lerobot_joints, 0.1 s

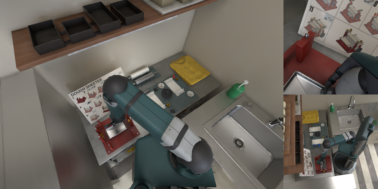R joints -54 67 109 -20 31, 311 392 40, -34 7 -94, 85 45 -27, 0, tips 16 40 124, 17 54 125, 7 45 63. Torso joints 884. Base. Camera 9 174 971, 53 1 -85, 1 -100 0
{"j1.pos": -53.6, "j2.pos": 67.2, "j3.pos": 108.9, "j4.pos": -20.1, "j5.pos": 31.2, "grip.pos": 0, "thumb_x.pos": 16.2, "thumb_y.pos": 40.2, "thumb_z.pos": 124.0, "index_x.pos": 16.7, "index_y.pos": 54.3, "index_z.pos": 124.9, "middle_x.pos": 6.6, "middle_y.pos": 44.8, "middle_z.pos": 62.8, "t1.pos": 883.8, "forward.pos": 0.0, "left.pos": 0.0, "turn_left.pos": 0.0}

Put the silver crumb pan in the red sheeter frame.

{"j1.pos": -53.6, "j2.pos": 67.8, "j3.pos": 108.7, "j4.pos": -20.4, "j5.pos": 31.3, "grip.pos": 0, "thumb_x.pos": 18.0, "thumb_y.pos": 50.4, "thumb_z.pos": 120.4, "index_x.pos": 18.1, "index_y.pos": 44.9, "index_z.pos": 121.7, "middle_x.pos": 6.6, "middle_y.pos": 44.8, "middle_z.pos": 62.7, "t1.pos": 883.8, "forward.pos": 0.0, "left.pos": 0.0, "turn_left.pos": 0.0}
